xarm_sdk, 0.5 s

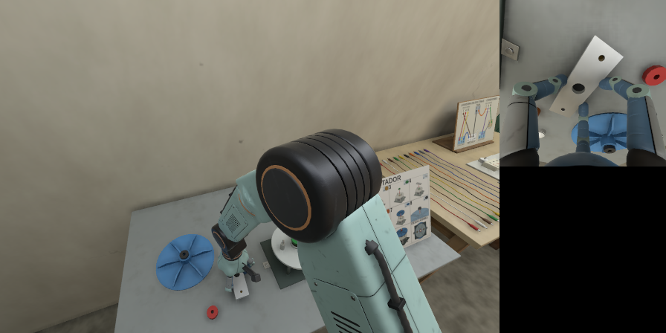R 363 214 29, 1 0 -100, -22 98 0, 53, tips 0 -35 146, 26 21 145, -30 19 146. Base. Camera 59 200 721, 79 -9 -61, -12 -99 0
arm.set_servo_cartesian([363.1, 214.4, 28.6, -180.0, 0.4, -167.2])
arm.set_gripper_position(318)
arm.move_thumb(0.0, -34.6, 146.4)
arm.move_index(26.2, 21.1, 145.3)
arm.move_middle(-30.0, 19.0, 146.2)
base.move(0.0, 0.0, 0.0)

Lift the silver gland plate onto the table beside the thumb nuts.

arm.set_servo_cartesian([363.2, 214.6, 23.2, -180.0, 0.5, -167.2])
arm.set_gripper_position(331)
arm.move_thumb(0.0, -37.0, 146.6)
arm.move_index(28.8, 21.8, 145.8)
arm.move_middle(-31.5, 20.0, 146.1)
